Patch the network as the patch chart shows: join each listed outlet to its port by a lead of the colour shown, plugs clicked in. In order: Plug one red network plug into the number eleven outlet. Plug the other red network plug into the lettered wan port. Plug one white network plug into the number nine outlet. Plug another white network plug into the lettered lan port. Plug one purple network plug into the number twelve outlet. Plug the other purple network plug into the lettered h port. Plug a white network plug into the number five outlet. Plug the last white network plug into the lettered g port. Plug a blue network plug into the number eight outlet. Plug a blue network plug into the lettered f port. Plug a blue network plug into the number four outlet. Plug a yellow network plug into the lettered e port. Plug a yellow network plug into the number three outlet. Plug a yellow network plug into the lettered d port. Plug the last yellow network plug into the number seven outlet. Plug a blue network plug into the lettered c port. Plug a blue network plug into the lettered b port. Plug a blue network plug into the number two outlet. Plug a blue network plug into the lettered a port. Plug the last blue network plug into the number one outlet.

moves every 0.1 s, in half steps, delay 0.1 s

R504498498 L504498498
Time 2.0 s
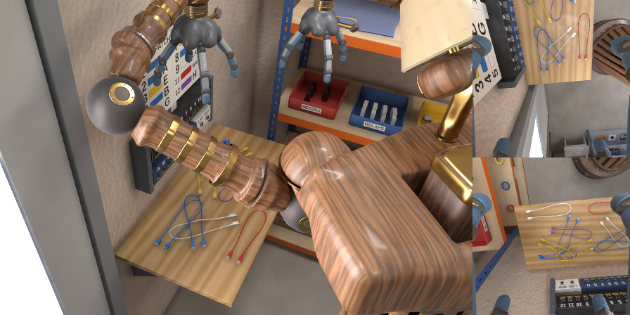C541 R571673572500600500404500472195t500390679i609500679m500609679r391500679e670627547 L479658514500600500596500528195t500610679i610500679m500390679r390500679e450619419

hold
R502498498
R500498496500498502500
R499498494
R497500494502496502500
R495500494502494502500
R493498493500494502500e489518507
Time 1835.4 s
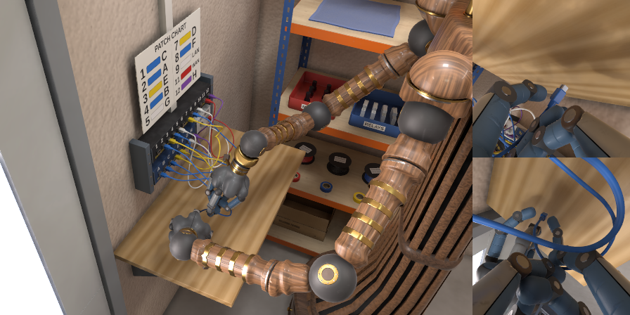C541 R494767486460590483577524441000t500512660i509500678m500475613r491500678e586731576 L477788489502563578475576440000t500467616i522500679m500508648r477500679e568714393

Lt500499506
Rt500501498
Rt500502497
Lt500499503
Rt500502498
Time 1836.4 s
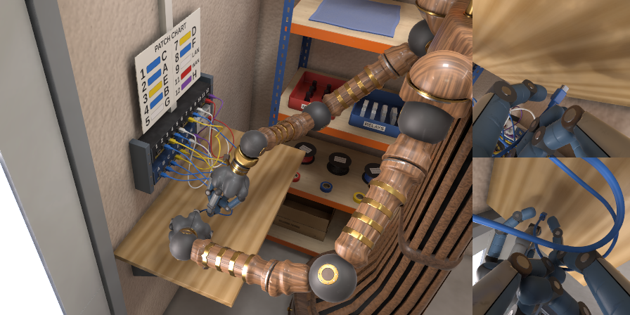C541 R494767486460590483577524441000t500512659i509500678m500475613r491500678e586731576 L477788489502563578475576440000t500467616i522500679m500508648r477500679e568714393

hold
Rt500500501
Lt500499503i492500499r508500499
Rt500499502 Lr508500500
Rt500499502 Li492500499r508500499
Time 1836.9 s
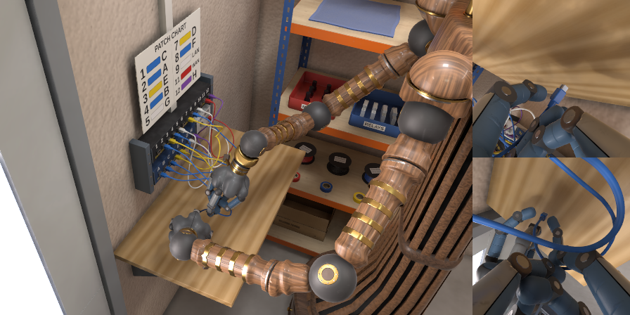C541 R494767486460590483577524441000t500512660i509500678m500475613r491500678e586731576 L477788489502563578475576440000t500467616i521500679m500508648r478500679e568714393

Lt500499504i492500499r508500499
Rt500501498 Li492500499r508500499
Rt500502497 Lt500499506i492499499r508500499
Lr508501499
Rt500502498 Li491499497r509501497
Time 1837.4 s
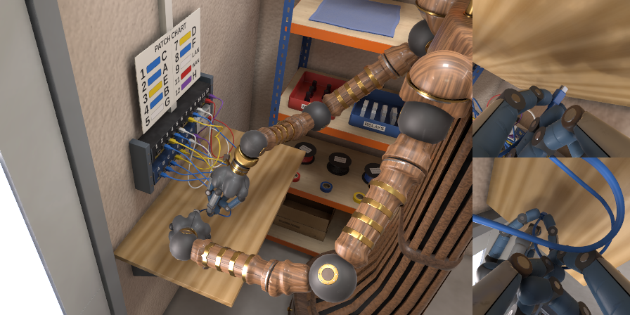C541 R494767486460590483577524441000t500511660i509500678m500476613r491500678e586731576 L477788489502563578475576440000t500467616i513500680m500508648r487500680e568714393

Li487499494r512501494
Lt500499503i484499491r516501491
hold
Li487500492r515501491
Rt500501500
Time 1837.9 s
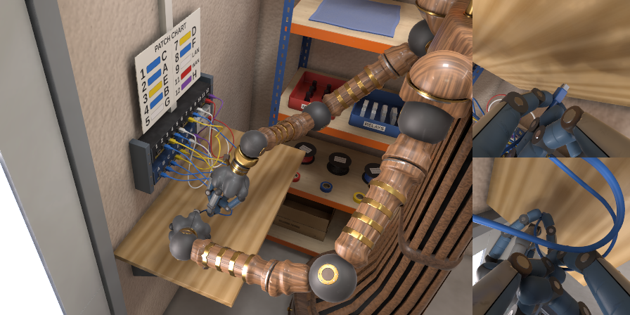C541 R494767486460590483577524441000t500512659i509500678m500475613r491500678e586731576 L477788489502563578475576440000t500467616i510500680m500508648r489500680e568714393

Lt500499504i508500501r496500500
Rt500500501 Lt500499505r493500501
Rt500500501 Lt500498506i508500501r492499501
Rt500499502 Li505500500
Rt500499502 Lt500499506i501500499r498500500
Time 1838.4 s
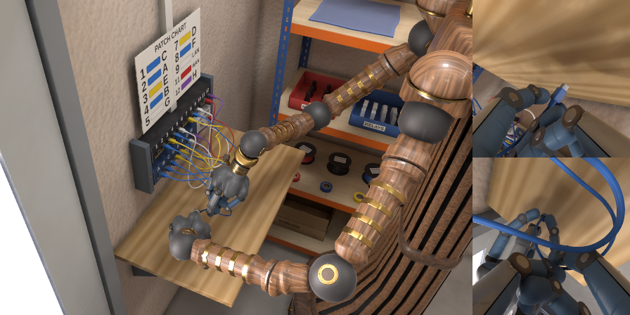C541 R494767486460590483577524441000t500512660i509500678m500475613r491500678e586731576 L477788489502563578475576440000t500467616i516500680m500508648r486500680e568714393

Lt500499503i499500499r500500499
Rt500501498 Lm500509491
Rt500502497
Lt500499504
Rt500502498 Lt500499505
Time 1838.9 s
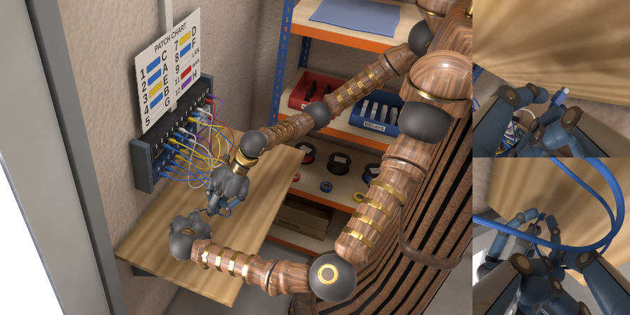C541 R494767486460590483577524441000t500511660i509500678m500475613r491500678e586731576 L477788489502563578475576440000t500467616i518500679m500508648r483500679e568714393

hold
Lt500499506
hold
Rt500501500
Lt500499503m500509492
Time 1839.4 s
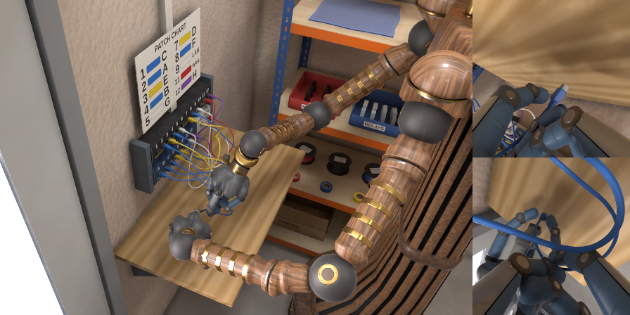C541 R494767486460590483577524441000t500512659i509500678m500475613r491500678e586731576 L477788489502563578475576440000t500467617i517500679m500507648r483500679e568714393

Lt500500503
Rt500500501 L502498500
Lt500499504
Rt500499502 L502498500m500509492
Rt500499502 Lt500499506
